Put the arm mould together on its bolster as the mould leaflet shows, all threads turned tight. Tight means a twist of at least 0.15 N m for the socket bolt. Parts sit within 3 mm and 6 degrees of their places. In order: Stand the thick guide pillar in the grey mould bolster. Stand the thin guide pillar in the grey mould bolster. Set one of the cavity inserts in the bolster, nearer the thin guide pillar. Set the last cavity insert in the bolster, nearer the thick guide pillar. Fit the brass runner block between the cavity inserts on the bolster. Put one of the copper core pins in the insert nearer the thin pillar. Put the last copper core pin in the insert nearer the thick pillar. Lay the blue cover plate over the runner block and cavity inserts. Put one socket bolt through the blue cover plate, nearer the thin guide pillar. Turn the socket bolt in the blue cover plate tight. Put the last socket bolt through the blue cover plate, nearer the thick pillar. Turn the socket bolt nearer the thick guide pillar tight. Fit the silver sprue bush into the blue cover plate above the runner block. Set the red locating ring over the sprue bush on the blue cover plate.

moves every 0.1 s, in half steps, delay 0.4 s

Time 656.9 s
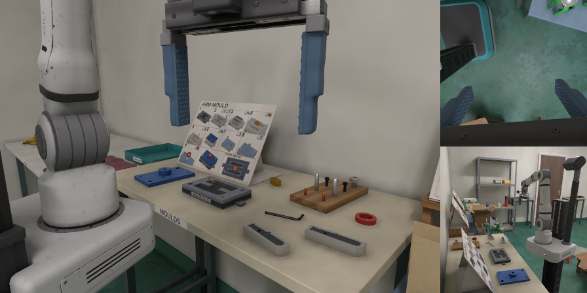C512 R504510316501600500589500454110e441427381

hold
B501500494
B503500480
R500500500 B506500460
B509500439
R498500498 B511500422
B511501413
B510501414
B508502425
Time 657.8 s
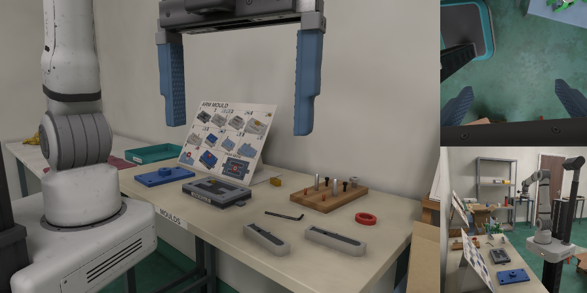C512 R502510313501600500586500449110e443427381

B505503441
hold
R498500500
R502500500
R504500502
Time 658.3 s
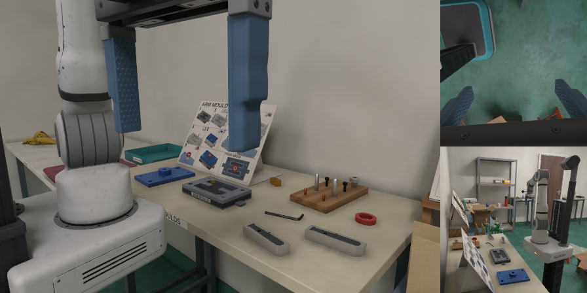C512 R491510303501600500575500434110e445427380

hold
hold
hold
R512502518 B500500500
R525502539500500500493
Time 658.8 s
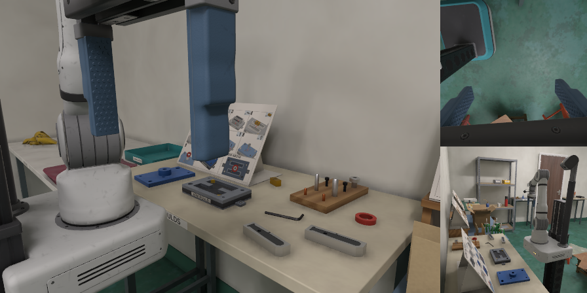C512 R488510300501600500573500432110e445427380

R542504569
R554504587500502500489
R561508598
R563508600500502500495
R563510600
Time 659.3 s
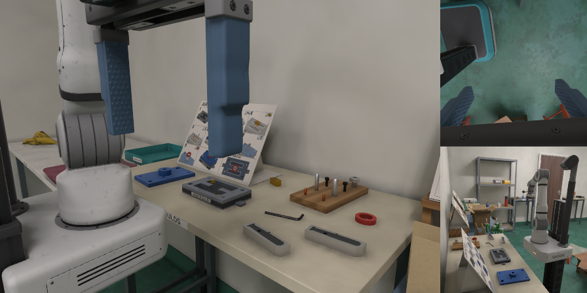C512 R492511307500600500573500432107e444427383

R563510602500502500495
R563512602
R563514602502502498496
R563516600
R563516600502502498495
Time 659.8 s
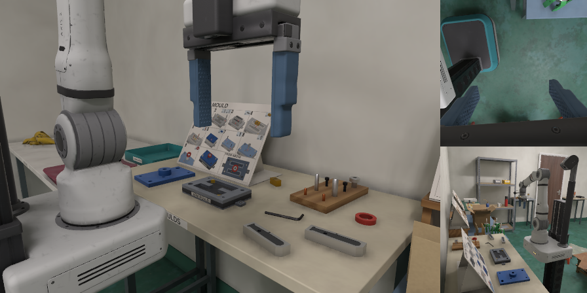C512 R508513332500600499572500431089e442426392

R563520600
R563522600500502500496
R563524598
R563524598502500500495
R563526598502500498500
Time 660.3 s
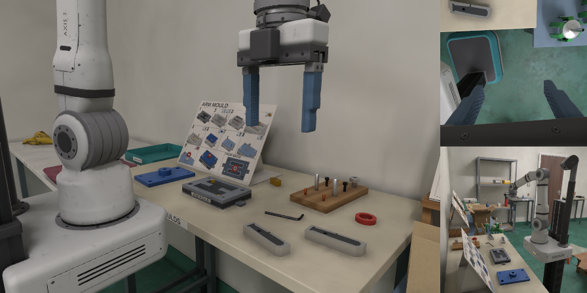C512 R523517358500600500571500429080e443426394

R565530600502502498495
R563530600
R563532598500502500496
R564534596
R564536596502502500495
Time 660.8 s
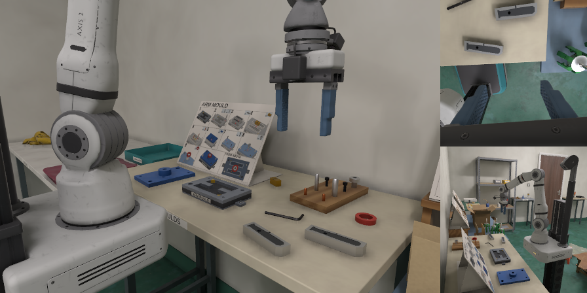C512 R539524382500600500570500429066e454427394

R564538596
R562540596502502498495
R562540596
R562542596500502498496
R562544594
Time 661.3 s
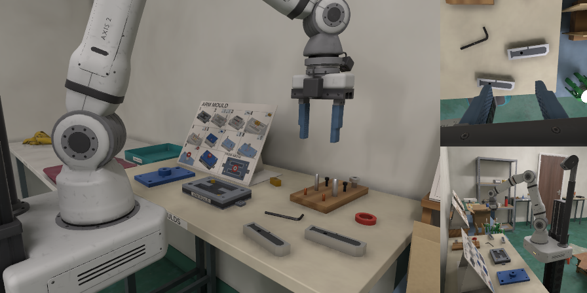C512 R554532407499600500569500428057e471432400

R560546594500502500495
R560544594
R558546592502500500497
R554554585
R548562573
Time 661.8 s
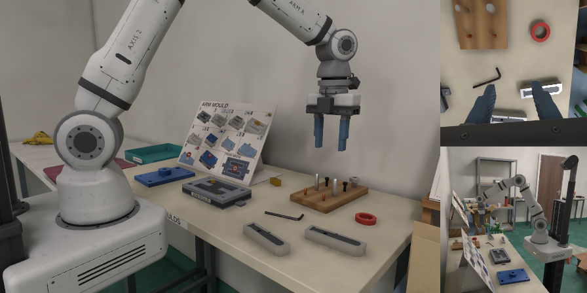C512 R569543431500600499568500427043e488442411

R533560551500502498500
R519552527
R506530510
hold
hold
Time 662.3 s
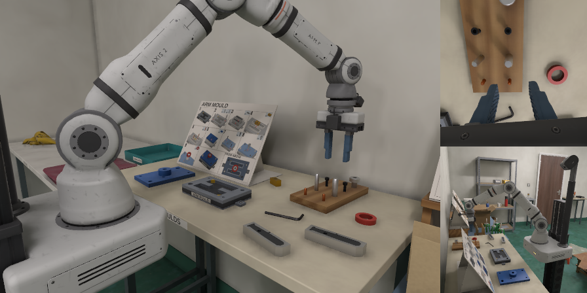C512 R581557450499600500568500426040e503456422

hold
hold
hold
R500518502500500500494
R498538504500500500490
